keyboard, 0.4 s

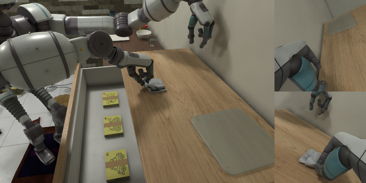R 33 394 568, 24 96 10, 95 -26 19, 0, tips 22 49 152, 25 68 154, 9 56 79. L 286 297 757, 1 100 0, -57 0 82, 22, tips 21 -28 153, 22 -88 155, 9 -54 93. Camera 1377, 1 62 79, 100 -1 0

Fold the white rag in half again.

R> d8 r7 w2 k1 j2 L> w1
